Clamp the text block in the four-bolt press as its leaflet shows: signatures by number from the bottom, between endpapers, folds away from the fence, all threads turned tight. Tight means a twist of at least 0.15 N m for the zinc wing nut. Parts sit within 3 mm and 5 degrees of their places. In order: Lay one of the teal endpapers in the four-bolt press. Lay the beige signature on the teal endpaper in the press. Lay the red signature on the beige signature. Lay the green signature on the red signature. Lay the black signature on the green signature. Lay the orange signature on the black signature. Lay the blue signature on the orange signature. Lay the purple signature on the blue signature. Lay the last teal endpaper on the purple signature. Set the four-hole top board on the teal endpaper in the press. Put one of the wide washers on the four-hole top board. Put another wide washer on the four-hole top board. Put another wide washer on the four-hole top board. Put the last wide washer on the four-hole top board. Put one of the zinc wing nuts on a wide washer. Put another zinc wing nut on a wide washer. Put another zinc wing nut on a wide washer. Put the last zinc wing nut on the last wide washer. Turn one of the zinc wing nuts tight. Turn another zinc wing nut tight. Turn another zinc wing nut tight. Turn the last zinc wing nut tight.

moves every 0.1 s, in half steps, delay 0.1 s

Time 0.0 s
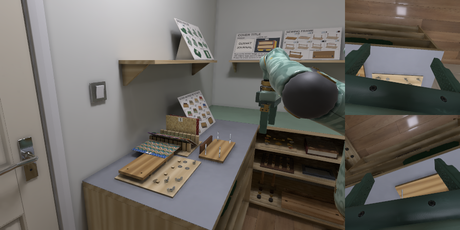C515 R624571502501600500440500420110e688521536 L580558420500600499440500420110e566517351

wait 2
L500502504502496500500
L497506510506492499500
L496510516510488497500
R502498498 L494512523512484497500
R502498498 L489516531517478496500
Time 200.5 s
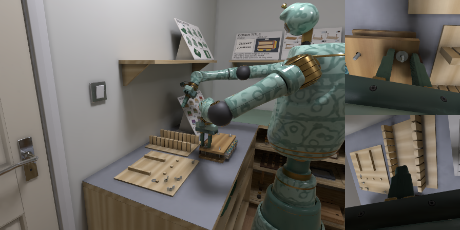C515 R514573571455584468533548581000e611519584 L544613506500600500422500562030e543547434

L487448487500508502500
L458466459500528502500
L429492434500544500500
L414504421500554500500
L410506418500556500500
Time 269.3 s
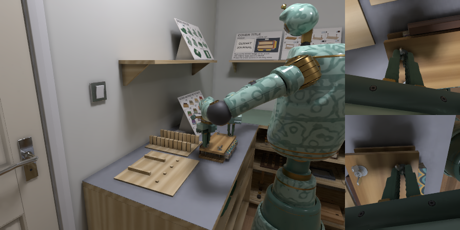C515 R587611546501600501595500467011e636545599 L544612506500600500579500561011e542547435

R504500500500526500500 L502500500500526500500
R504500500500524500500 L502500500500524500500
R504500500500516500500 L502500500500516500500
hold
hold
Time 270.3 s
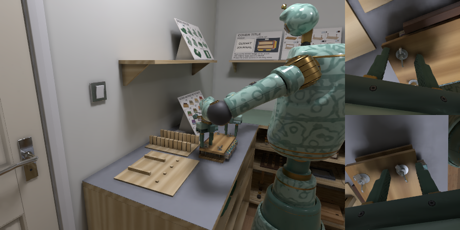C515 R588611546500600501595500468046e636544599 L544612506499600500578500562046e543548434

R500498500500382498500 L502500500500382498500
R500498500500380498500 L500498500500380500500
R500498500500380498500e477454504 L500498498500380500500
R500498500500382498500 L500498500502380498500
R500498498500382498500 L500500500502380498500
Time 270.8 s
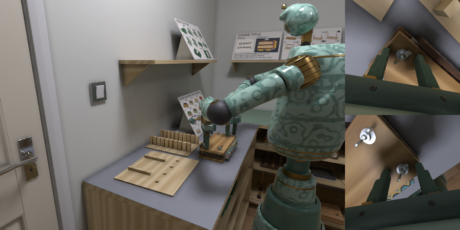C515 R588611546501600501578499562046e631535600 L544612506500600499491500600046e542547435

R500498498498382498500 L502500500500382498500
R500498500498380498500 L502498500500382500500
R500500500500380500500 L500498500500380500500
R500500500500382500500 L500500498500382498500
R500498498500382498500 L502500498502382498500
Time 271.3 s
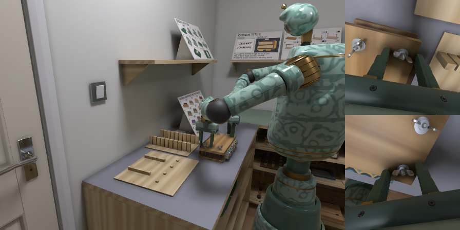C515 R587611546500600501480499598046e626525599 L544612506499600500407499536046e541546435

R500498498500380498500 L502498500502380498500
R502498500500382498500 L500498500500380498500
R502498500500392498462 L500500500500392498462
R500500500500446500500 L500500500500448500500
R500500500500510500500 L500500498500512500500
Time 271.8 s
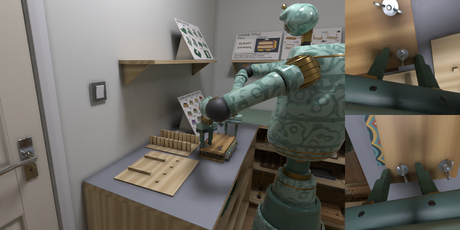C515 R588611546500600501404500529031e621516596 L544612506500600500424500435046e541544435

R500502500500568500500 L502500500500566500500
R500502500500604502500 L502500500500600502500
R502502500500618502500 L500500500500616502500e504512498
R502502500500616502490e517530510 L502500500500618502500
R502502500498592502500 L502498500500620502500
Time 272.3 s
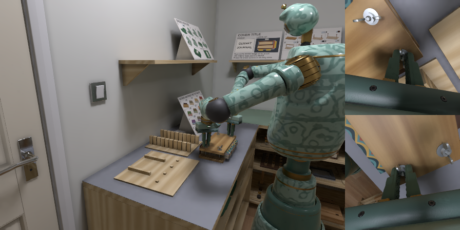C515 R587611546500600501445499583011e624522598 L544612506500600500400500500012e542546435

R502502498498564500500 L502498500498614502500
R502502498500550500500 L502498500498590502490
R502502498500548500500 L502498500500562500500
R502502498500548500500 L502498500500548500500
R502502498500548502500 L502498500500546500500
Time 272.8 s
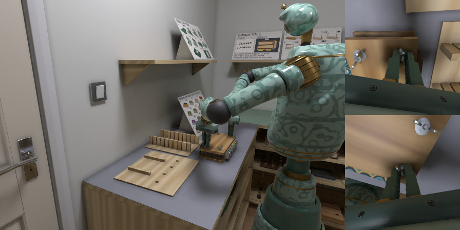C515 R587611546501600501497499600011e627527599 L544612506500600500432500573011e542546435

R502502498500548502500 L502498500500546500500
R500498500500490500500 L502498500500486500500
R498498504502474500493
L502498496
hold
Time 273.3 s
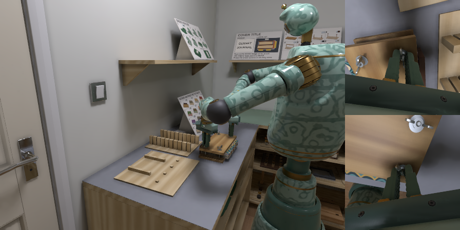C515 R588611546501600501501499600011e627527599 L544612506500600500437500578011e542546435

hold
R496500502500522502500 L502498496500518500500
R494500501500538504500 L502498496500534500500
R500498500500498500500 L500498500500496500500
hold
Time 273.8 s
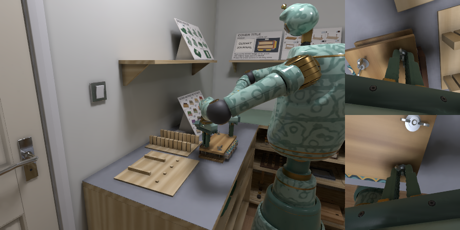C515 R588611546501600500512499599013e627528599 L544612506500600500446500584012e542546435

hold
hold
hold
L500498498500520500500
L502498498500538500500
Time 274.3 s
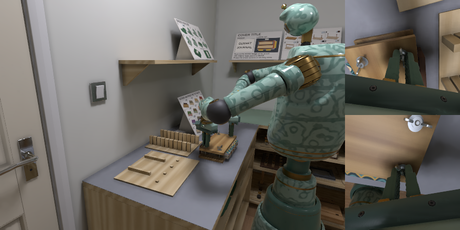C515 R588611546502600501504499600011e627527599 L544612506500600500443500582012e542546435

L502498498500546502500
R500500500500500500500 L500500500500490500500
L502500500500474500493
hold
hold
